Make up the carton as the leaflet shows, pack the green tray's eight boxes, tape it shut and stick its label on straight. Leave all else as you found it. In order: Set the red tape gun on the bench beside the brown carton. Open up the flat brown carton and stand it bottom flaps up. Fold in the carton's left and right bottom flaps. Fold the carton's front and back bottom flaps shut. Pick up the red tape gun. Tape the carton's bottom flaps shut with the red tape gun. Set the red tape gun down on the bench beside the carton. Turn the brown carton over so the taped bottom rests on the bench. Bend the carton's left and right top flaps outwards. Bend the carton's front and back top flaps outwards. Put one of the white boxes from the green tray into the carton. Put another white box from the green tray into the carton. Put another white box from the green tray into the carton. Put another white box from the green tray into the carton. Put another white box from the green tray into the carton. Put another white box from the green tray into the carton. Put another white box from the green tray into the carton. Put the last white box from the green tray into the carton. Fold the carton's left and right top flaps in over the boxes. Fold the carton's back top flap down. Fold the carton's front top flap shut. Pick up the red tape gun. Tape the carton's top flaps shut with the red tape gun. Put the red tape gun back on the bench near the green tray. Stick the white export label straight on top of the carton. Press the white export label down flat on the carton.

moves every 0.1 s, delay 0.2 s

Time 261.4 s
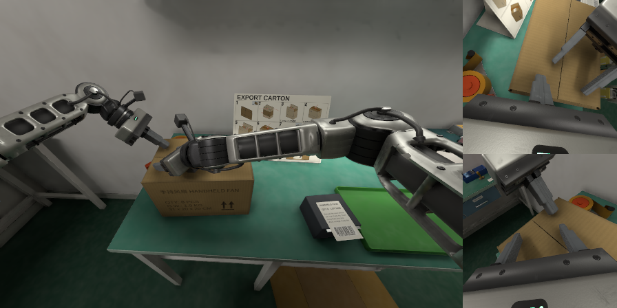C542 R450578337429552547555500583076e560539306 L446578351566575503505500400000e385542281 E500542

hold
hold
L488484501
L477469501499499499540
L482476502496493498540
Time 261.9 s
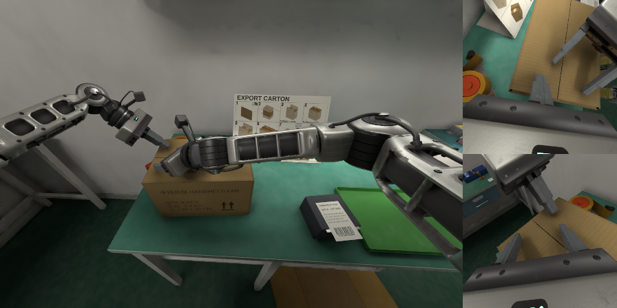C542 R450579337428551547555500583076e560540306 L446579351566575503505500400000e385542281 E500542

L493491502492487497540
L497497503491485496520
L497498503491485496500
L498498503490485496500
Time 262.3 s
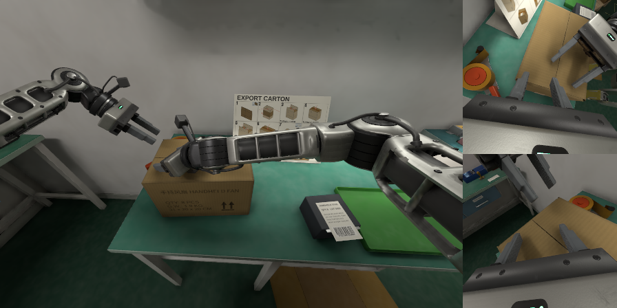C542 R450579337429551547555500583076e560540306 L439569351568573506515494401044e383539279 E500542

L497499503490484496500
L497500503490484496500
L497500503490485495500
L497501504490486495500
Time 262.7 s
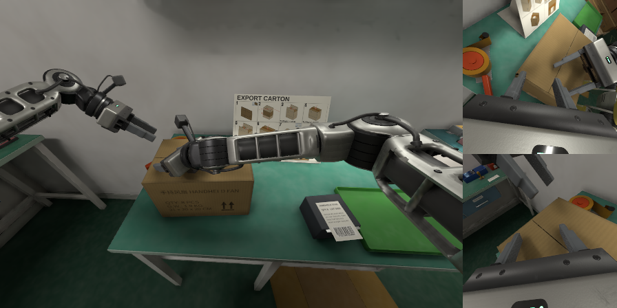C542 R450579337429551547555500583076e560540306 L438568352570570512537478410054e381538277 E500542

L497501504489486495500
L498502504489485495500
L497502504490485496500
L497503504489486495500
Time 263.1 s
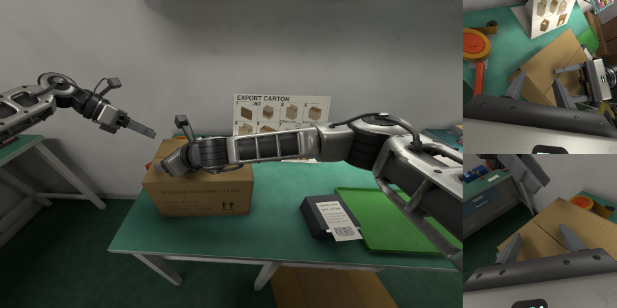C542 R450579337429551547555500583076e560540306 L437568353572567517554461425054e380539275 E500542

L497504505489486495500
L497505505489486495500
L497504505489486495500
L497505506489486495500
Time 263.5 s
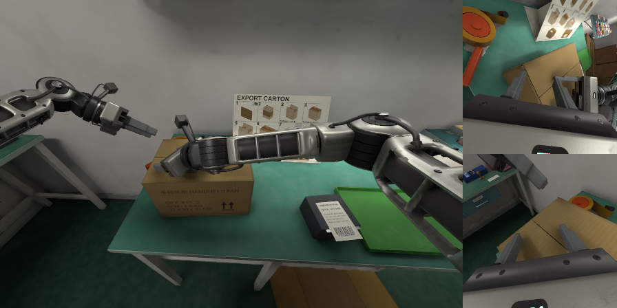C542 R450579337429551547555500583076e560540306 L436569355572565522565446447054e379539273 E500542

L497505506489486495500
L496506506489486494500
L496507506489487494500
L497507507489487495500
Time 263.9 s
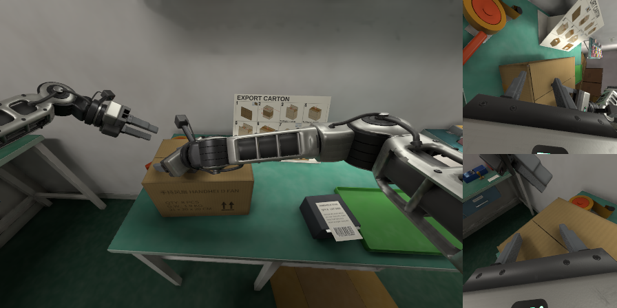C542 R450579337429551547555500583076e560540306 L434570357572564527569434472054e378539272 E500542

L497507507489486495500
L496508507489486494500
L496509507488486494500
L496509508488487495500
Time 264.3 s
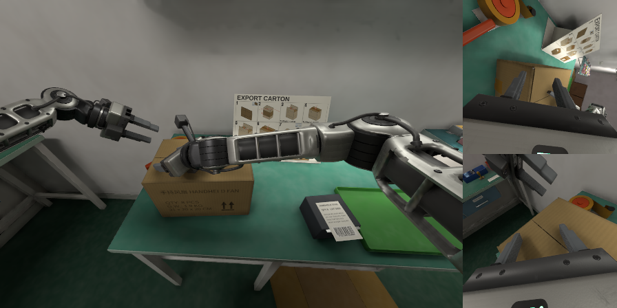C542 R450579337429551547555500583076e560540306 L433573360571563531567425498054e378539272 E500542

L497508507490488495500e500497501
L498506505494492497500
hold
hold
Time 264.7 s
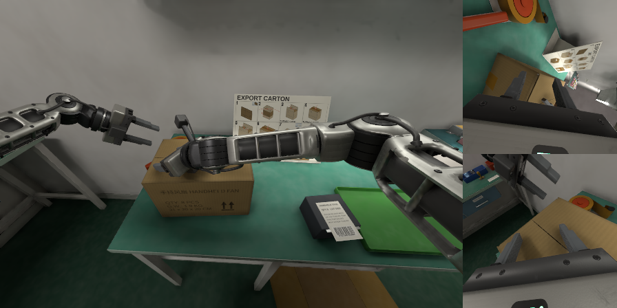C542 R450578337428551547555500583076e560539306 L432576362570563534558422525054e379539273 E500542

hold
L498505504495494497500
L497509507490488495500
L496510508489487494500
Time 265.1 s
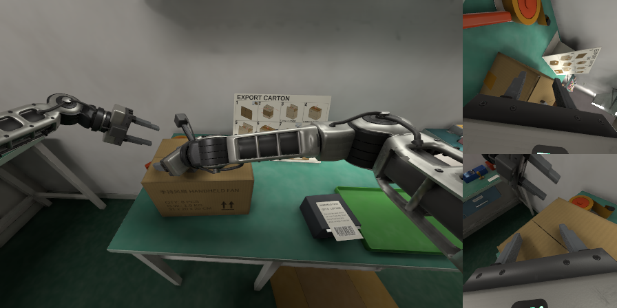C542 R450578337429552547555500583076e560539306 L431576363569563535556422529054e379538273 E500542

L496510509489487494500
L495511509488486494500
L495511508488486494500
L496511508489486494500
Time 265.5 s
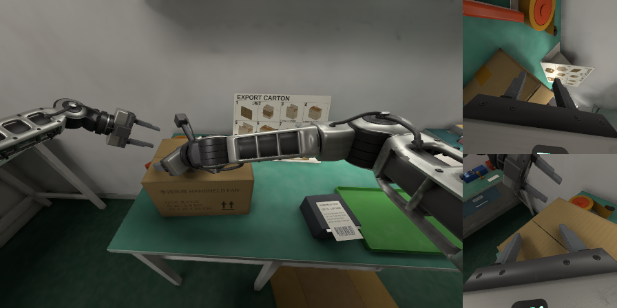C542 R450578337429552547555500583076e560539306 L430581366567563539540425552054e380539275 E500542

L496511509489486494500
L495512509489486494500
L495511509489486494500
L496512508489486495500
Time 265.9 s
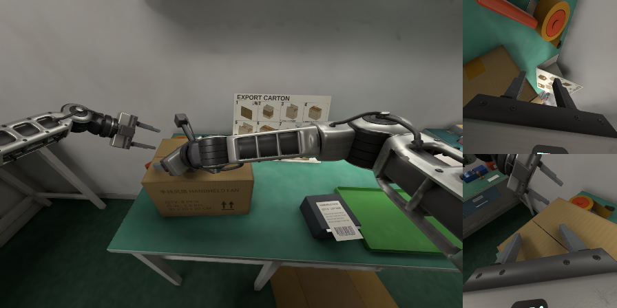C542 R450578337429552547555500583076e560539306 L428585370565564542520433572054e381540276 E500542

L496512508489486495500
L496512509490486494500
L496512508490486494500
L496512508489486494500
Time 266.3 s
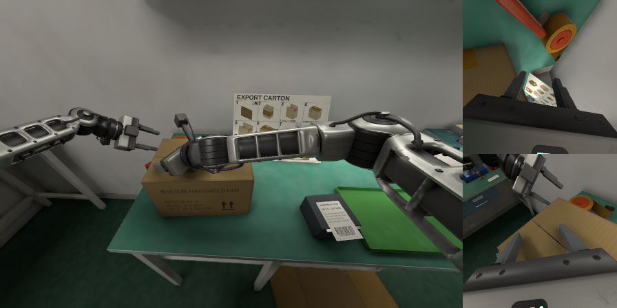C542 R450578337429552547555500583076e560539306 L426590373561566545498445584054e383541278 E500542

L495512508489486495500
L496513507490486495500
L496513507490485495500
L496514507490485495500
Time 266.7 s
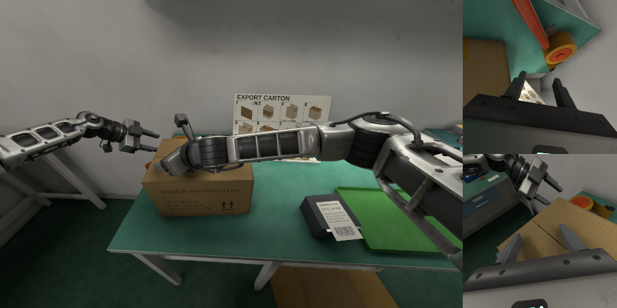C542 R450578337429552547555500583076e560539306 L425595376557568546475461589054e385541281 E500542

L497514507491485494500
L497515506491485494500
L497515505490485495500
L498515505490485495500
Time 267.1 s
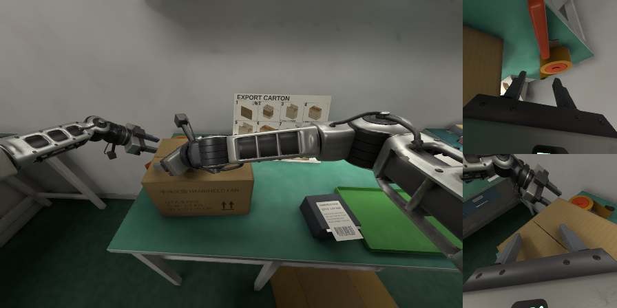C542 R450578337429552547555500583076e560539306 L423601379551571549451477584054e387542283 E500542

L498515505491485495500
L498515505492486496500
L498513504493488497500
L499508503495492497500
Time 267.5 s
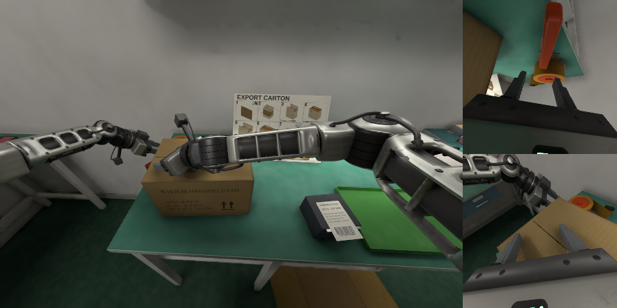C542 R450578337429552547555500583076e560539306 L422607381546574549432493573054e390543286 E500542

L499505501497495498500
L499504500
hold
hold
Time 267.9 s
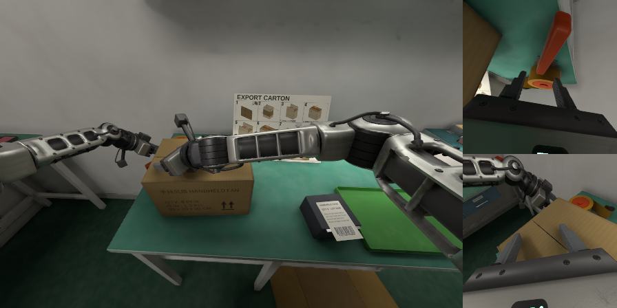C542 R450578337429552547555500583076e560539306 L422610382543576550424500565054e392543288 E500542

hold
L499515504500501500500
L499530506500502500500
L500534504500502500500
L500528502
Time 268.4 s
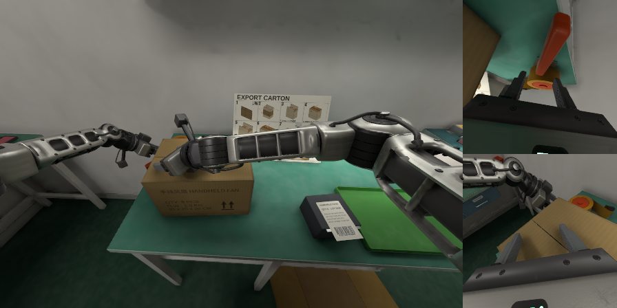C542 R450578337429552547555500583076e560539306 L422613382543576550424500566054e393545288 E500542

L500519500
L500510500
L499504501
hold
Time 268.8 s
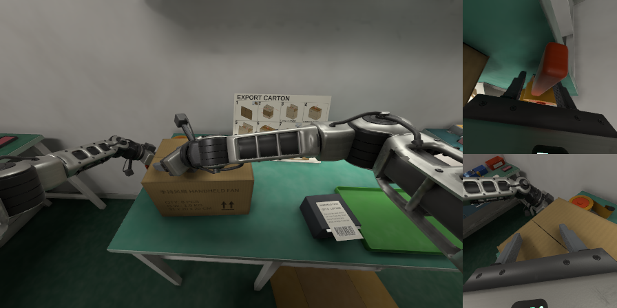C542 R450578337429552547555500583076e560539306 L422625383544575549426500567054e400554291 E500542

hold
L500501501500500500460
L500501501500500500460
L500501500500500500461
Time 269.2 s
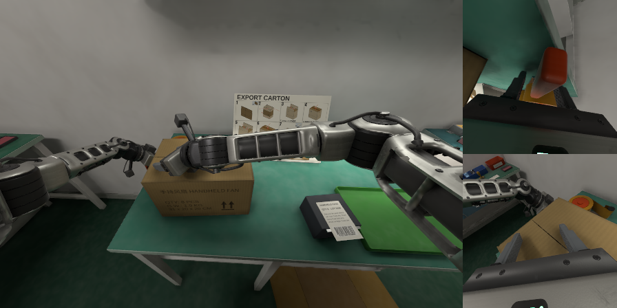C542 R450578337429552547555500583076e560539306 L422625383544575549426500567054e400554291 E500542

hold
hold
hold
hold
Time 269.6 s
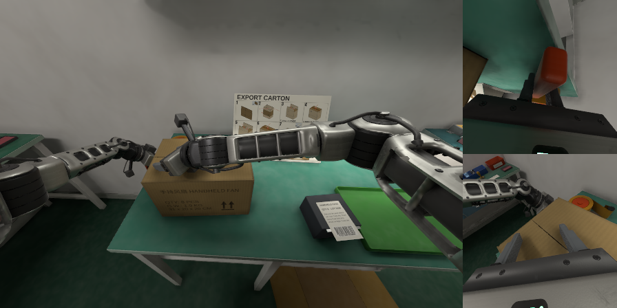C542 R450578337429552547555500583076e560539306 L422625383544575549426500567022e400554291 E500542

hold
L499488501
L500473501500501500500
L504455503505506501500
L509447502510512503500
L514445502511515504500
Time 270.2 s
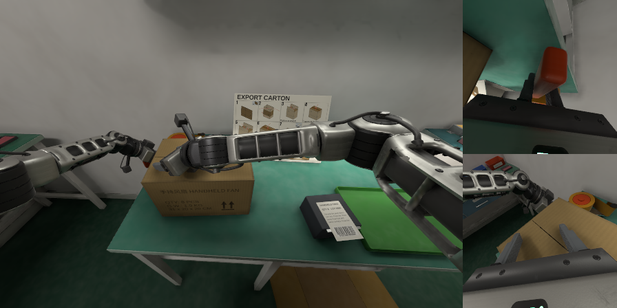C542 R450578337429551547555500583076e560539306 L422618383543576548427499568022e398550290 E500542

L518449501511515504500
L522452499510514505500
L524454498510514507500
L528456496510514508500
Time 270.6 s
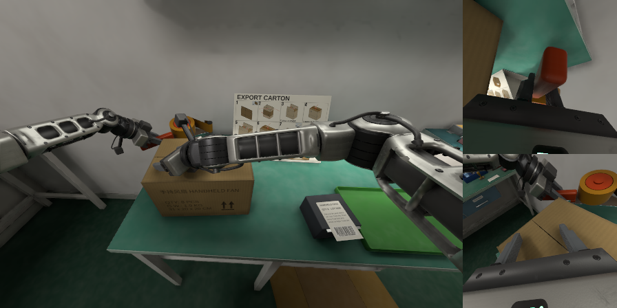C542 R450578337429552547555500583076e560539306 L429595383549573548445483582022e391539287 E500542

L532459494509513508500
L534462493509513509500e502476502
L537464492509513509500
L539467489508512510500
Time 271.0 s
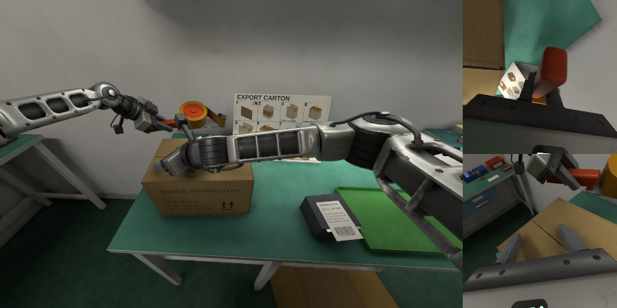C542 R450578337429552547555500583076e560539306 L442576380548574548467465588022e389529287 E500542

L540469488508512510500
L541470487508512510500
L541473486507511511500
L541476485507511512500
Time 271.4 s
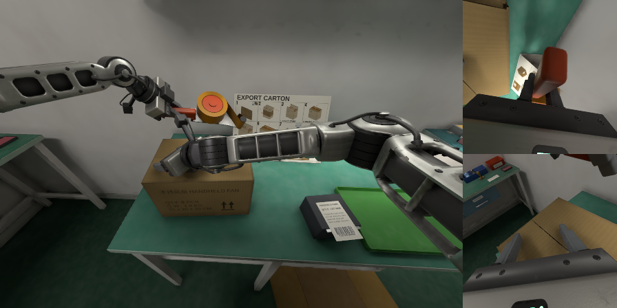C542 R450578337429552547555500583076e560539306 L459562375544576548491450586022e393519289 E500542

L542477485507511511500
L541480484507511511500e525475508
L540481484507511512500e527475507
L538483484507510513500
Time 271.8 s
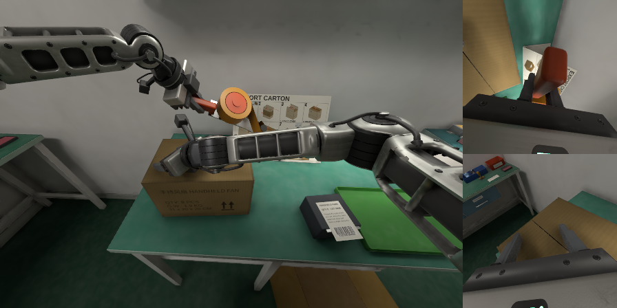C542 R450578337429552547555500583076e560539306 L478551367536579549516443580022e402509293 E500542

L537485484507510512500
L535488485506510512500
L533489485506510512500
L531490486506509512500
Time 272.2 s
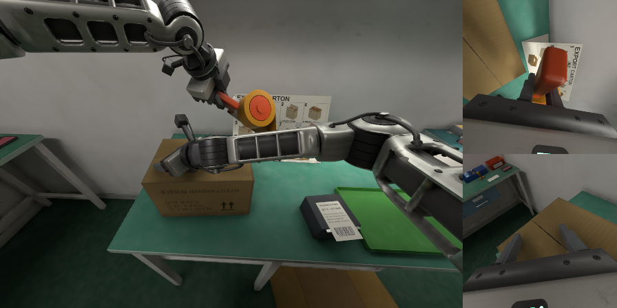C542 R450578337429552547555500583076e560539306 L495545360526581553542441569022e415498296 E500542

L528492487506509513500
L526493489506510513500
L524495489506510513500
L521496490507510512500
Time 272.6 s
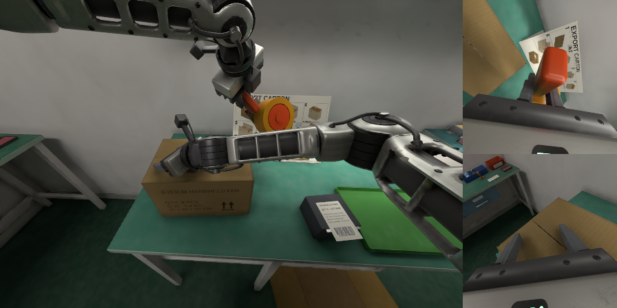C542 R450578337429552547555500583076e560539306 L508541353516580557563447557022e430491297 E500542

L519497492507510512500
L516498493506510513500
L514500494506510513500
L512500495506511512500e520494494
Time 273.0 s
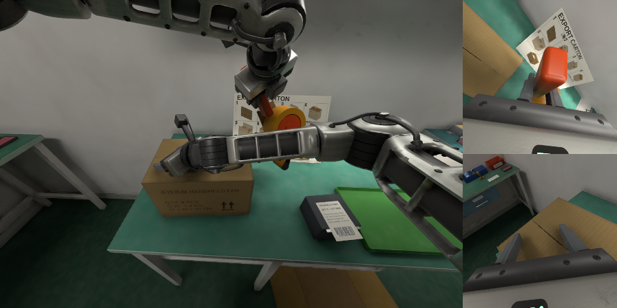C542 R450578337429552547555500583076e560539306 L518540349508577563581458540022e442488296 E500542

L510501496506511512500
L508502497506512512500
L506503499507512512500
L504503500506511510500
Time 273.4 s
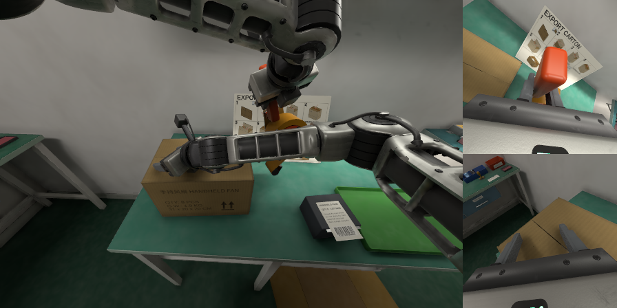C542 R450578337429551547555500583076e560539306 L523540346504572570594474522022e451485293 E500542

L503503500505510508500
L502502500503507505500
L501501501501504503500
L500500501501502501500
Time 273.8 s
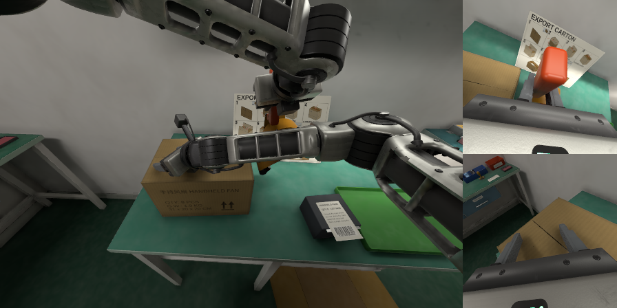C542 R450578337429551547555500583076e560539306 L525541346505566575599487505022e454484292 E500542

hold
hold
hold
L488498500500500498500
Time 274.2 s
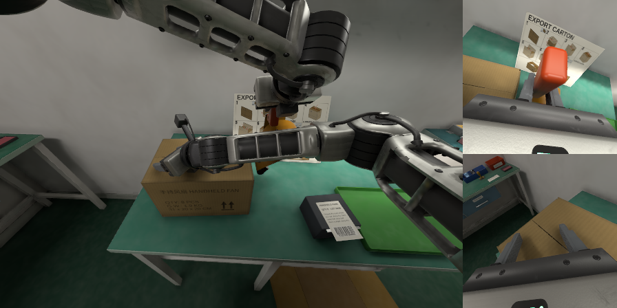C542 R450578337429551547555500583076e560539306 L525542346506565576599489502022e454484292 E500542

L478497500500500496500
L477498500499499496500
L482499500499499497500
L487500500500500498500
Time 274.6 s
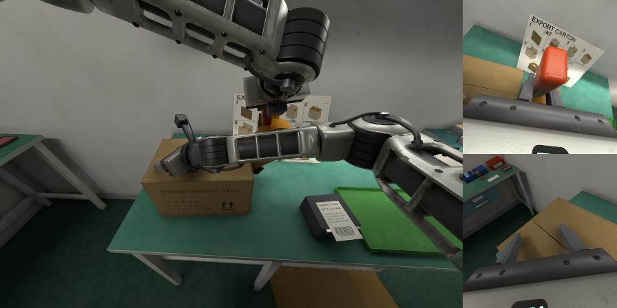C542 R450578337429552547555500583076e560539306 L519541346508565576599486502022e449483292 E500542

L487500500500500499500
L489500501
L492501501
L494501501
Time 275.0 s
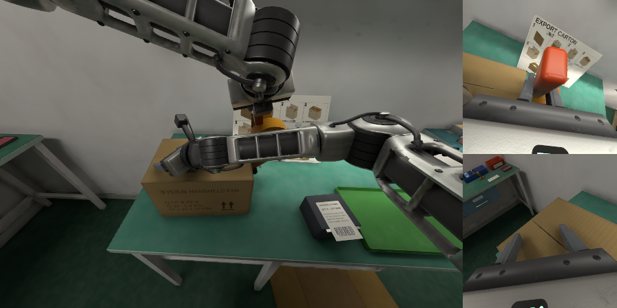C542 R450578337428551547555500583076e560539306 L514541345512564576598480502022e440483292 E500542

hold
hold
L494491501500500504500e501493494
L493481501500500503500e497490492
L492476500500500503500e495490492
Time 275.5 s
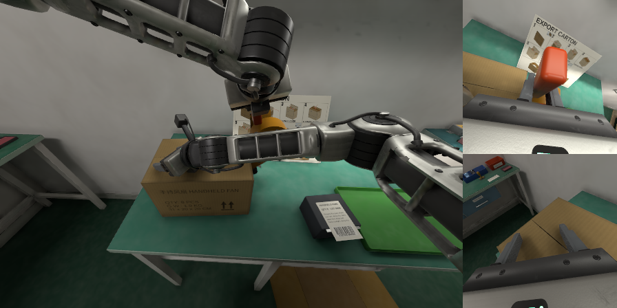C542 R450578337429551547555500583076e560539306 L513541345513564575598479502022e439483292 E500542

L492477501500500502500e495492492
L490481502501500502500
L487484501501500502500
L482490500500499501500
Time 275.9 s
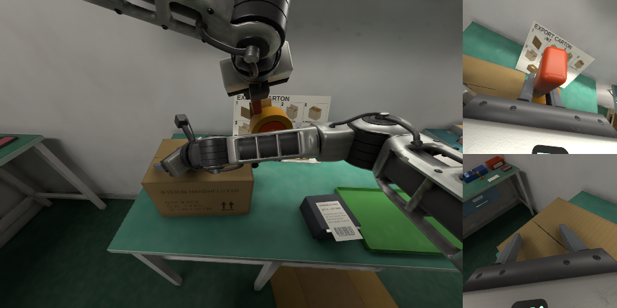C542 R450578337428551547555500583076e560539306 L512532345515564575597476502022e435480289 E500542

L478496500500500500500
L473500501500500500500
L471503501499500500500
L473503500500500497500
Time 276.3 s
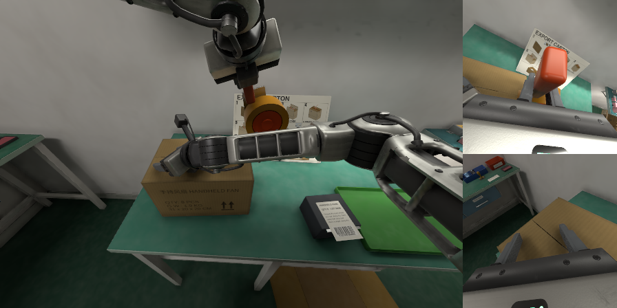C542 R450578337429551547555500583076e560539306 L506526345517563576596472502022e427479287 E500542

L473503500500500497500
L474503501499500497500e475505491
L478503501500500498500
L485502501500499499500
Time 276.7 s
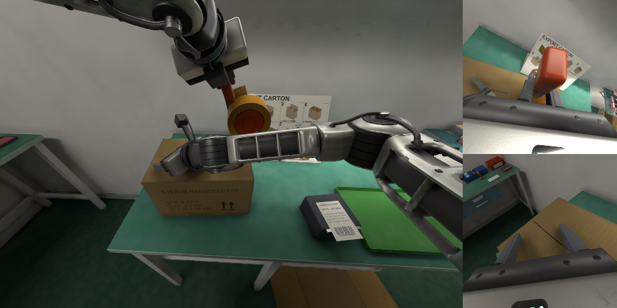C542 R450578337429551547555500583076e560539306 L493526345519562576595469502022e414481284 E500542

L492502501
L497502501
L498502501
hold
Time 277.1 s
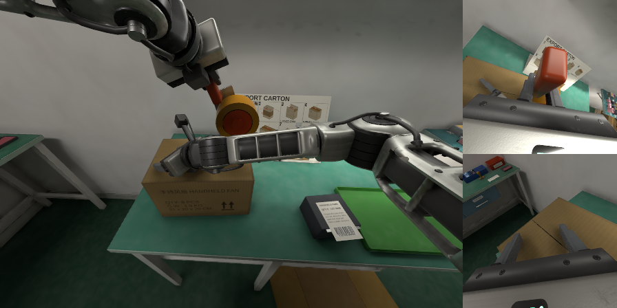C542 R450578337429551547555500583076e560539306 L487527345521562576594466502022e407483281 E500542

hold
R507497497499501497497
R515485493498501497500
R525483487499502498497e522484498
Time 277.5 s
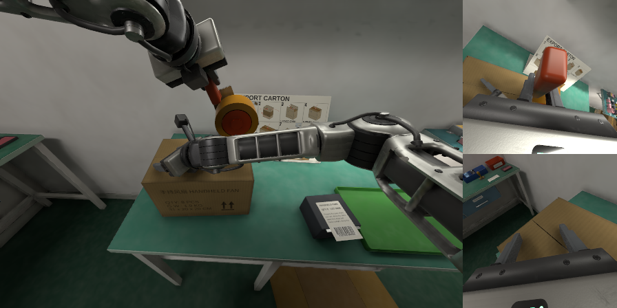C542 R450578337429551547555500583076e560539306 L486527345521562576594465502022e407483281 E500542

R535494481499503497500e529490496 L500502501500500501500
R539501478498504497497e532496493 Le501502500
R538503479498504497500e531497492
R532505482498503498497
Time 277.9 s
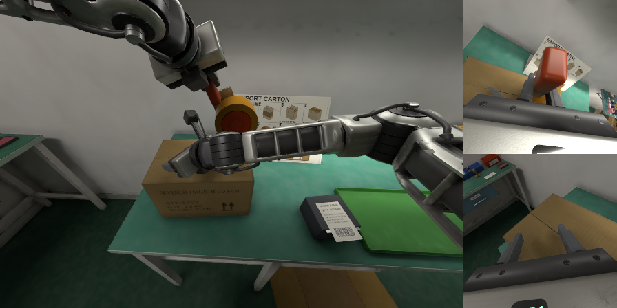C542 R461573331433555549559500581070e569534305 L486526345521562576594466502022e407483281 E500542

R525511486498502498500
R514515492500501499497
R505518497 L498502500
R500512500500500500497 L487503500500500498500
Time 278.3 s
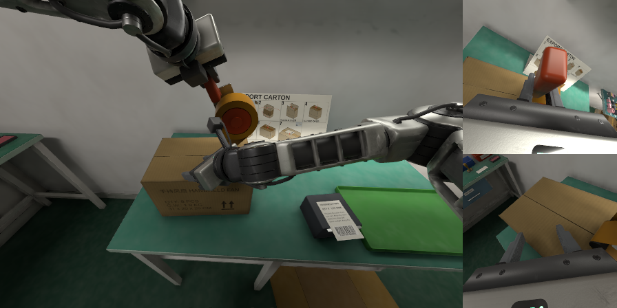C542 R475575323437559550563500578064e581534301 L486526345521562576594466502022e407483281 E500542

L475505500500500496500e474510491
R500511500496501499497 L468506501500500496500e470512487
L468506501500500497500e471515484
R501511500496500499497 L469506500499500498500e472518483
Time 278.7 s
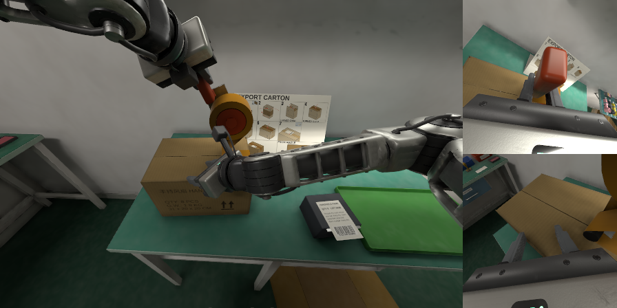C542 R476578322437557552562498578058e582538301 L481527345523560576592462502022e400486279 E500542

L468506500500500498500e474519482
R501511500496500499497 L468507501500500497500e476519481
L467507501500500498500
R501511501496501499497 L468507501500500499500
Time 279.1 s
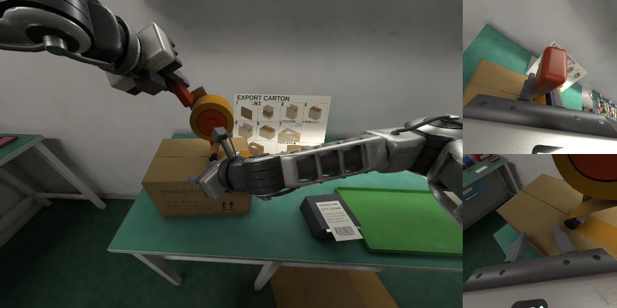C542 R476578322436557552562498578052e582538301 L468528344529558576589454502022e387494271 E500542

L468507501500499498500
R500511502496501499497 L467507502499499498500
L467507502499500499500
R501511503497501499497 L468507501500500498500
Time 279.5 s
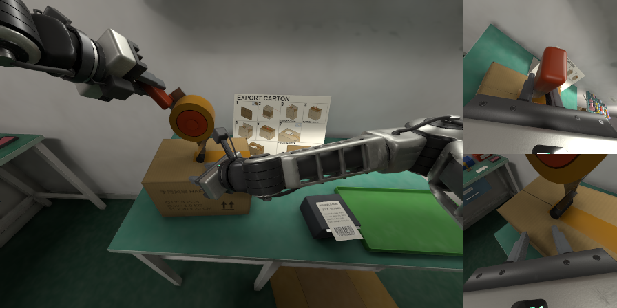C542 R476578322436557552562498578047e582538301 L454530344533556576585447502022e377505261 E500542

L470507501500500498500
R502512504497501498497 L480505502
hold
R502512505497502499497
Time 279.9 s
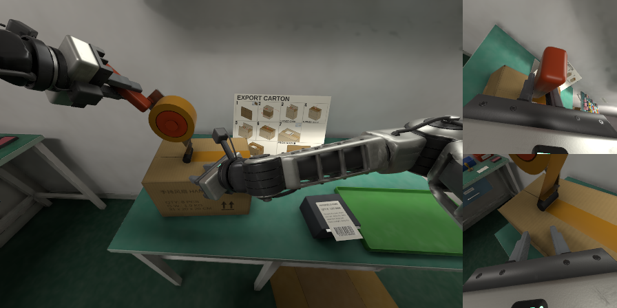C542 R476578321436557552562499579041e582539301 L441531344537553576581441502022e370516252 E500542

L499503503
R501512506497502498500
hold
hold
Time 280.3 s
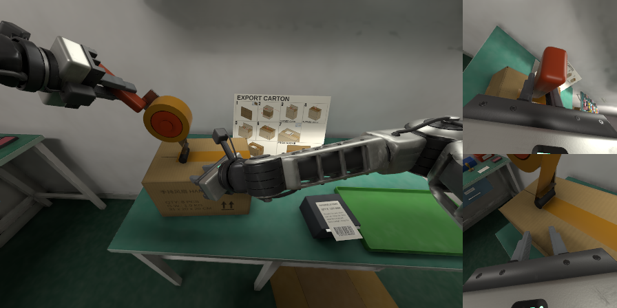C542 R475578321435557551562499579036e582539301 L439531344537553576581441502022e370517251 E500542

hold
L486504503500499501500
L472506502500499499500
L466506502500500498500
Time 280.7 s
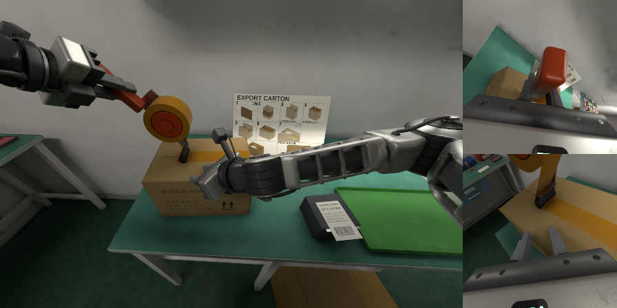C542 R475578321436557551561499579036e582538301 L438531344537553576581441501022e370517251 E500542

R502512506497502498497 L467506502500500498500
L468505502500500497500
L468505502500500497500
L470504502500499498500
